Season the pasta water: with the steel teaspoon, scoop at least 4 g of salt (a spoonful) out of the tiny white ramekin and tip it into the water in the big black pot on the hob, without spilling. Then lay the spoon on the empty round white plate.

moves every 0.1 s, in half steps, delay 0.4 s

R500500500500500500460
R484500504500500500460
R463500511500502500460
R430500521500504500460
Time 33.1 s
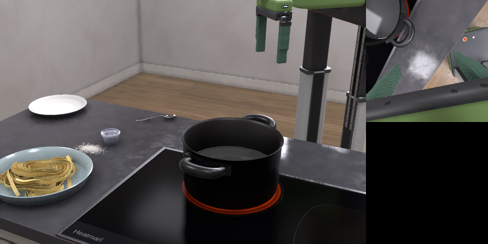C523 R556587565500600500470500595110e564520589

R401500532500504500460
R381500540500506500473
R371500548500506500500
R369500556500506500500
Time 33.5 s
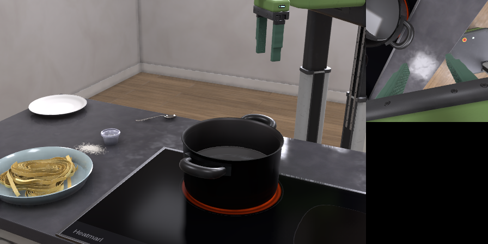C523 R553587566500600500471500596068e562520589

R370500562501506502500
R373500567501506502500
R375500571501506502500
R377500576501506502500
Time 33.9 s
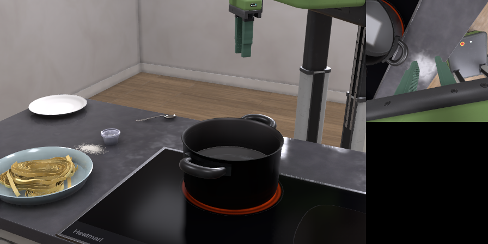C523 R538587571501600500473500596034e549520593

R380500582501506502500
R385500586501506502500
R387500589501506502500
R391500594501506502500
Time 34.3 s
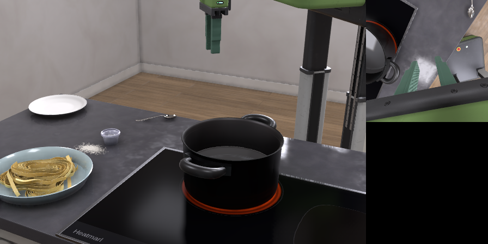C523 R518587580501600500476500597034e532520601

R394500599501506502500
R397500604501506502500
R401500607501506502500
R411500601501506502500
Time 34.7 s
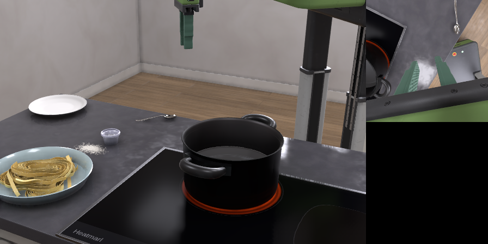C523 R498587595501600500480500598034e517520611

R426500591
R448500568501504502500
R470500541
hold
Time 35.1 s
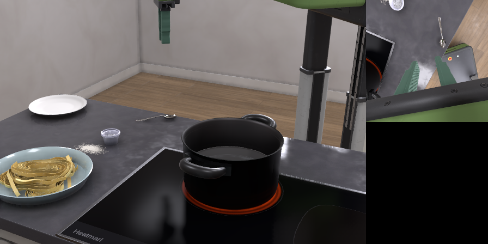C523 R482587611500600500483500599034e504520624

hold
hold
hold
R500502500
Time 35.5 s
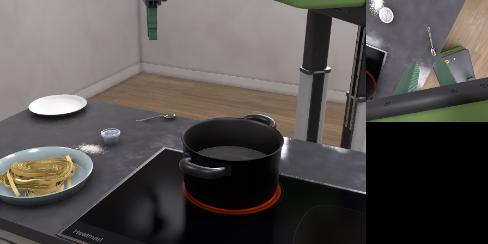C523 R475587621500600500485500599034e496520634

R500510500e497510499
R500520500e497520499
R500534500e497534499
R500546500e497546499
R500558500e497554499
R500570500e497560499
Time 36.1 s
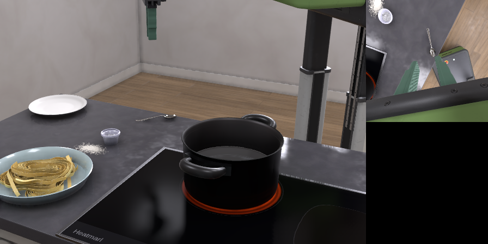C523 R474587621500600500485500599034e496520634

R500576500e497562499
R500576500e497564499
R500576500e497564499
R500576500e497564499
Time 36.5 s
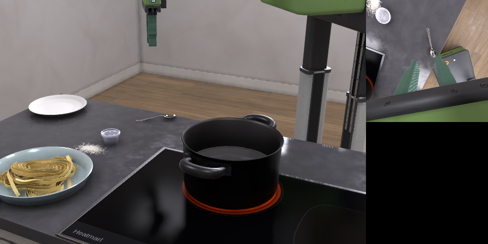C523 R474593621500600500485500599034e496526634

R500578500e497564499
R500578500e497564499
R500578500e497564499
R500576500e497564499
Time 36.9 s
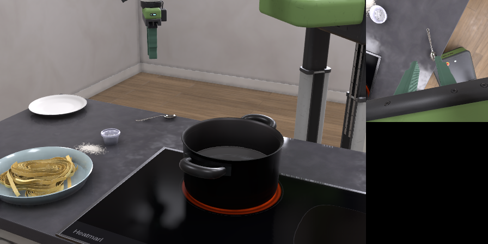C523 R474603621500600500485500599034e496536634

R500576500e497564499
R500576500e497564499
R499578498e497564499
R499576498e497564499
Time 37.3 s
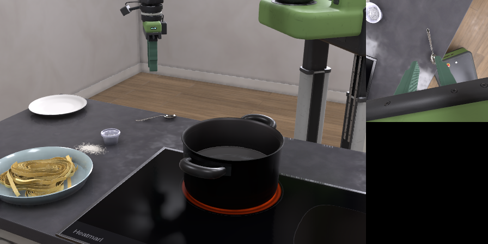C523 R474613621500600500485500599034e496546634

R500576500e497564499
R500576500e497564499
R500578500e497564499
R500576500e497564499
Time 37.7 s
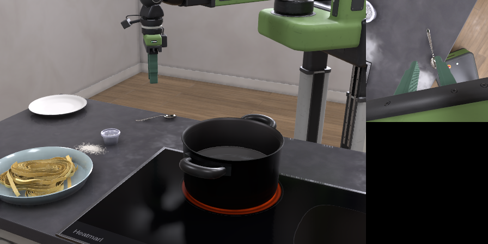C523 R474622621500600500485500599034e496556634

R500576500e497564499
R500574500e497564499
R500568500e497564499
R500558500e497558499
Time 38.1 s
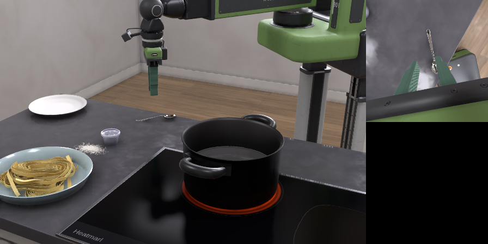C523 R474632621500600500485500599034e496566634

R500542500e497542499
R500524500e497526499
hold
hold
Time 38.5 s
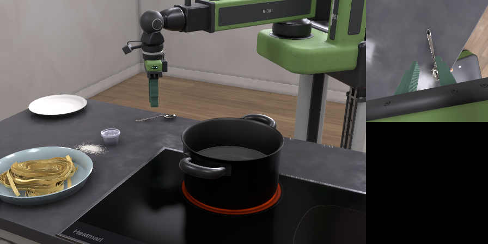C523 R474643621500600500485500599034e496576634

hold
R501500515500502500500
R505500527500504500500
R506500528
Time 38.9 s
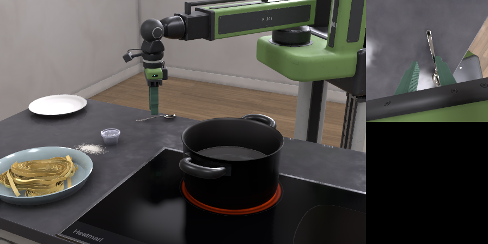C523 R474649621500600500485500599034e496582634

R503500519
hold
hold
hold
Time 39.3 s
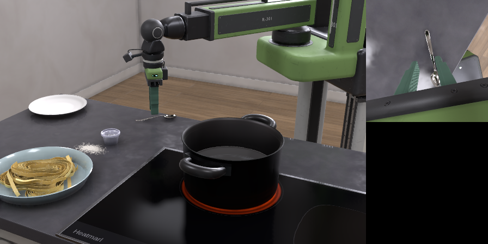C523 R474649623500600500486500599034e496582636

hold
R500506500
R500516500e497516499
R500530500e497530499
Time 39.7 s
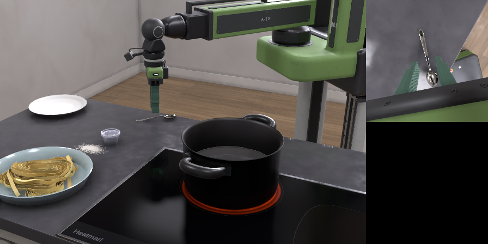C523 R475649625500600500487500599034e497582638

R500536500e497536499
R500532500e497532499
hold
hold
hold
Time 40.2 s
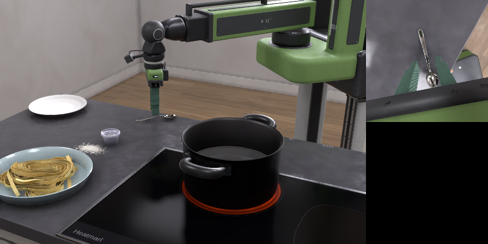C523 R475651625500600500487500599034e497583638

hold
R500500500500500500492
R500500500500498500484
hold
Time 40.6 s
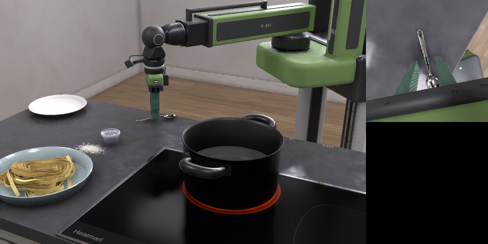C523 R475654625500600500487500599034e497587638

hold
hold
R500500500500500500482
hold
hold
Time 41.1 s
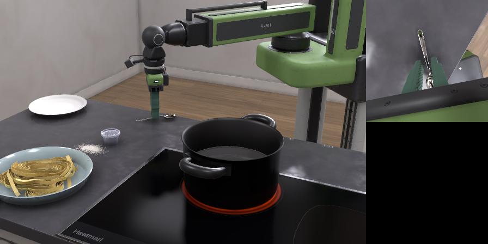C523 R475654625500600500486500599018e497587638

hold
R500500500500502500500
R500500500500508500500
R498500501500518500500
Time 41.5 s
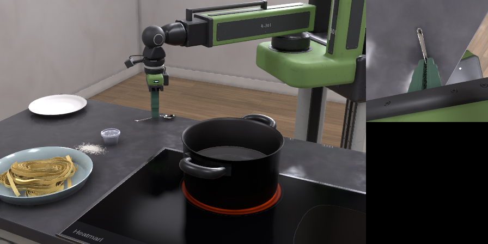C523 R475654625500600500486500599004e497587638

R498500501500528500500
R500500500500538500500
R500500500499544498500
R500500500499546498500
R500500500500548500500
R500500500500548500500
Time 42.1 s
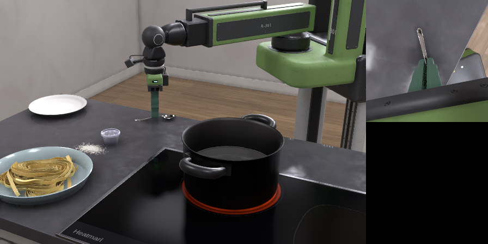C523 R475654625499600500493500600004e497587638

R500500500500548500500
R500500500500548500500
R500500500500548500500
R500500500500546500500
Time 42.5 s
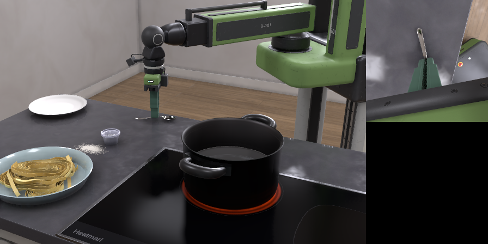C523 R475654625500600500517500599004e496587638

R500500500500540500500
R500500500500534500500
R500500500500522500500
hold
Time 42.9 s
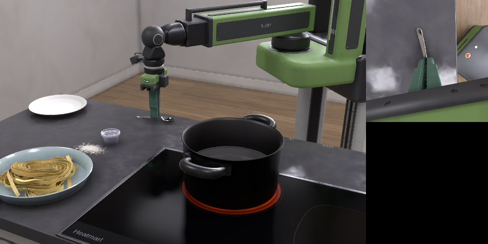C523 R475654625500600500541500591004e496587638

hold
R500500500500502500512
hold
hold
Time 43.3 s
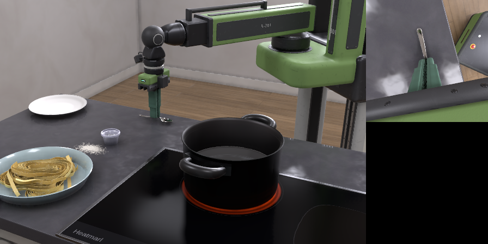C523 R475654625500600500558500581004e497587638

hold
R500500500500500500518
hold
hold
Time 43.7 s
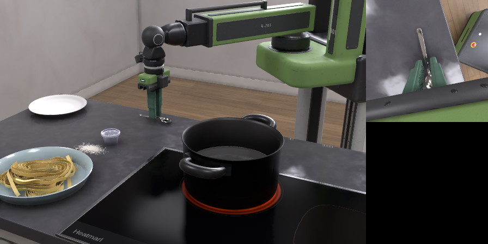C523 R475654625500600500560500580016e497587638

hold
R498500501499500498500
R498498501494500494500
R498498501490500485500
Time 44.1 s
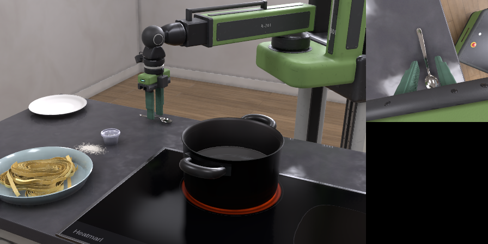C523 R475654625500600500560500580034e497587638

R498494501482500475500
R498490501477500469500
R496482502472500465500
R496474502471500463500
R496468502470500461500
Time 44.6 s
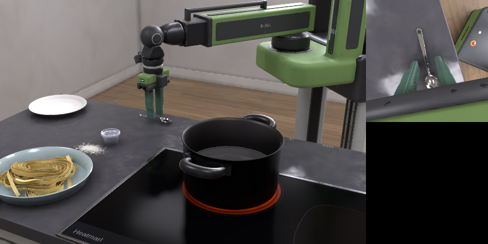C523 R475654625502600498560500580034e495587639

R496460502470500461500
R497454504470500461500
R497448504471500463500
R496448502475500466500
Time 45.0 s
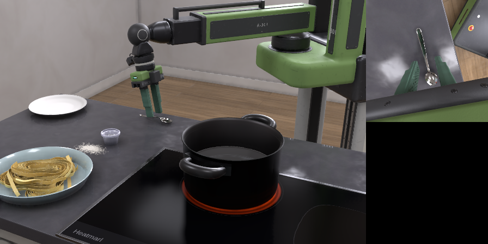C523 R474652625519597485560500580034e484587646

R496454502481500472500
R496468502485500481500
R498482501
hold
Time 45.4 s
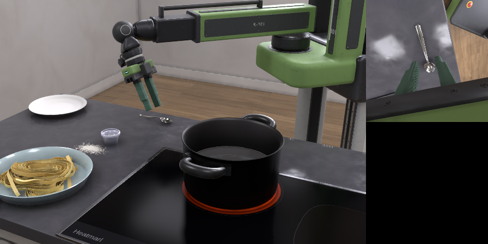C523 R474646626538588471560500580034e472587654

hold
hold
hold
R500504500e497506499
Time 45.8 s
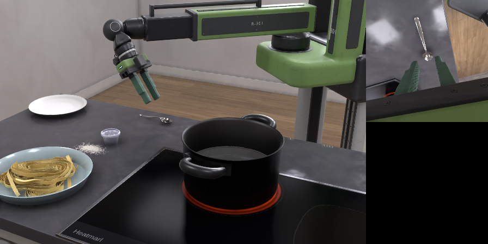C523 R473640626548579463560500580034e465587658

R500518500e497520499
R500536500e497536499
R500550500e497550499
R500550500e497552499
R500538500e497538499
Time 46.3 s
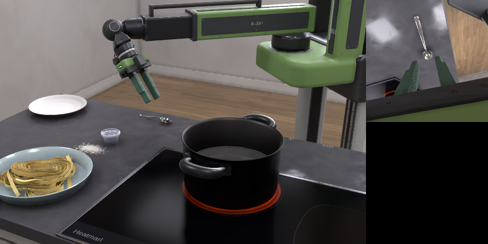C523 R474640626549579463560500580034e465587658

hold
hold
hold
hold
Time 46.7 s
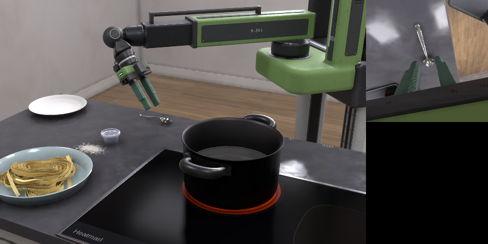C523 R474646626549579462560500580034e465593658

hold
R500504500
R500508500
hold
R500506500
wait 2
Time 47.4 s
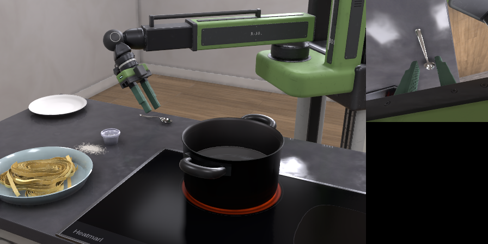C523 R474649626549579462560500580034e465596658

R500502500
R500506500504498503500
R499510498505498504500
R499512498506498506500
R499512498506500508500
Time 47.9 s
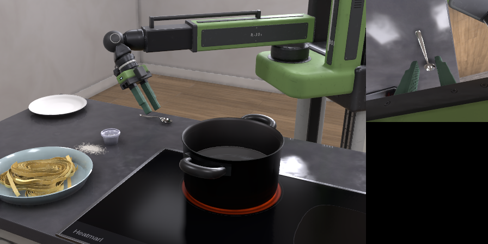C523 R474650626549579462560500580034e465597658

R501514497506500508500
R501514497507500510500
R500514500507500510500
R500514500507500510500
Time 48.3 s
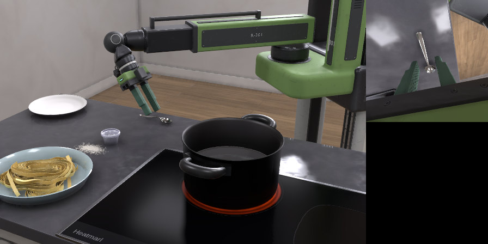C523 R473651626548580465560500580034e465597657

R500514500507500510500
R500514500507500510500
R500514500507500510500
R500514500507500510500
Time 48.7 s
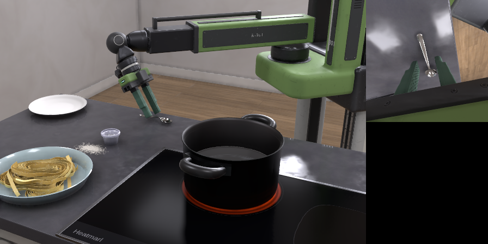C523 R474653626544584467560500580034e468597655

R500514500508500511500
R500514500508500511500
R500500500498500496500
R496504497500500500500
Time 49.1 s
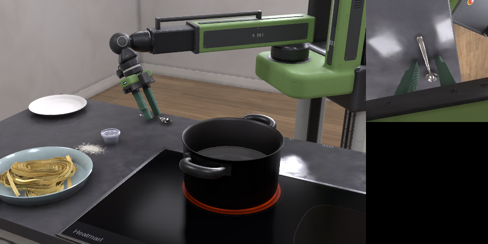C523 R474656626540587471560500580034e470597654

R496504497500500500500
hold
hold
hold
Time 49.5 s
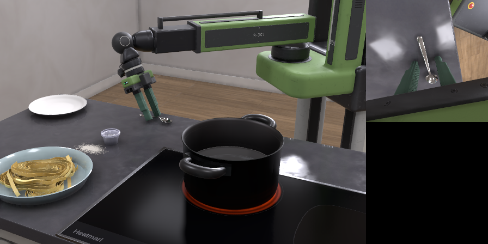C523 R474656626537589472560500580034e472597652

R496500500499502498500
R496496500497502495492
hold
R496496500498502496500
hold
R500498500
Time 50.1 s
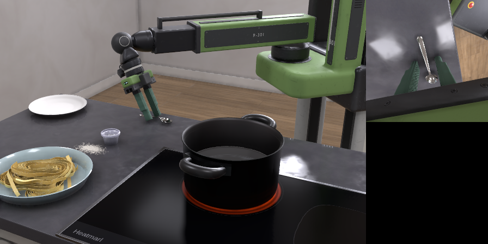C523 R474656626538588472560500580034e472597653

hold
R500500500500500500492
hold
R500500500
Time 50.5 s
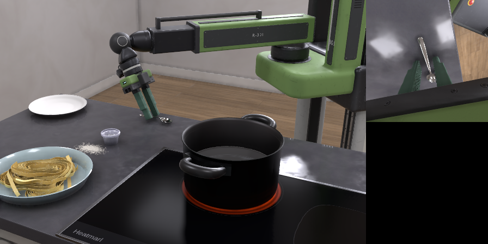C523 R473655626539587471561500579026e470597654

hold
R500500500500500500482
hold
R500500500
hold
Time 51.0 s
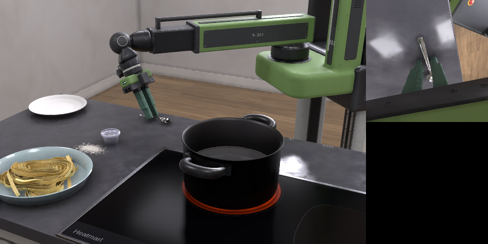C523 R473655626539587471561500579018e470597654

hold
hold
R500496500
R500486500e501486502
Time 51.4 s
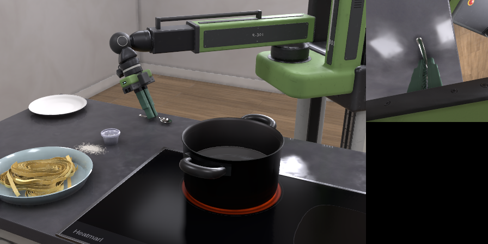C523 R473655626539587471561500579006e470597654

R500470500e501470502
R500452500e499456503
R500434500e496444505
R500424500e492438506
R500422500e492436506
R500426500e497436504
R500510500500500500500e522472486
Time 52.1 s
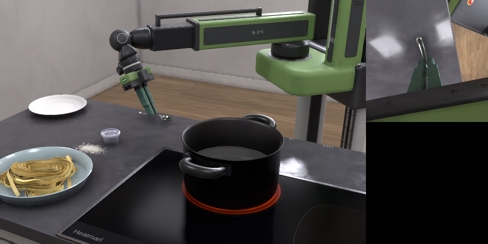C523 R473652626539587471561500579006e470594654

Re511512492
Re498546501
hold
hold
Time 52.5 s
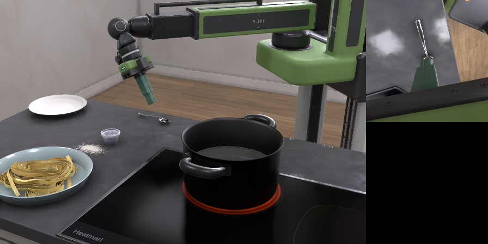C523 R473643626541586469561500579000e470584654

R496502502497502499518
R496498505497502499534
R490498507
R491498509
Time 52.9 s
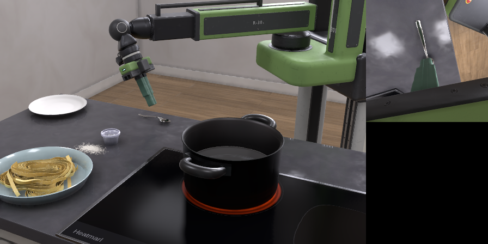C523 R473644626539587471561500579000e470587654

hold
hold
R498500501
hold
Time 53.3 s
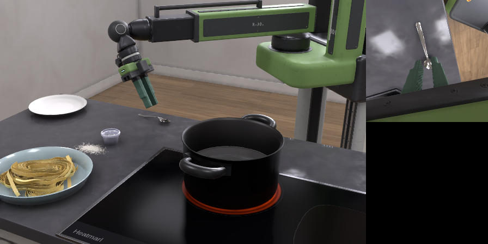C523 R473645626540586469561500579026e469588655

hold
R500504500
R500518500e500518500
R500536500e500536500
R500550500e500550500
R500554500e500554500
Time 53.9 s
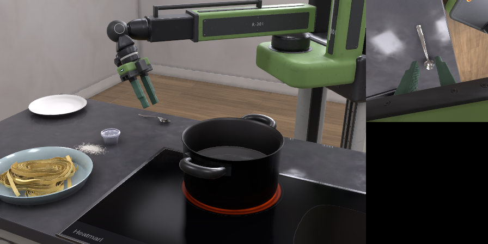C523 R472645627540586468561500579034e469588656

R500546500e500546500
hold
hold
hold
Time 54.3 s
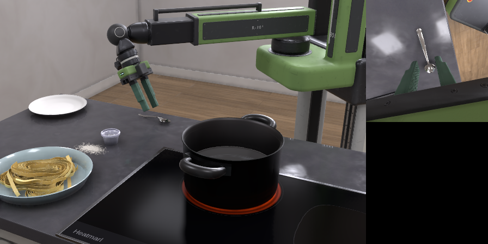C523 R472648627540586468561500579034e469592656

hold
R502502499503502501500
R504506498504504503492
hold
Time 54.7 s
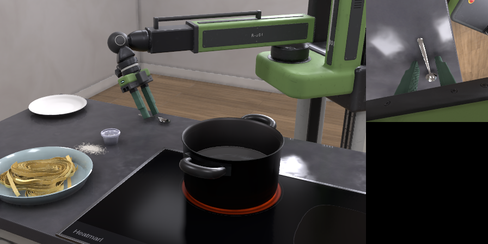C523 R472655627540586468561500579034e469597656

R504504498
hold
hold
R500500500500500500500
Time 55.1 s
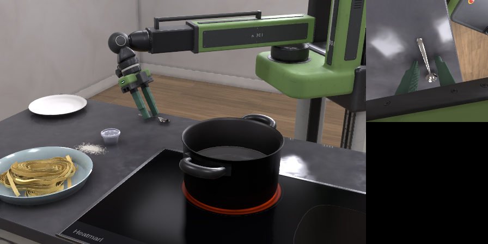C523 R472655627539587469562500578026e469597656

R500500500500500500492
hold
hold
hold
R500500500500500500482
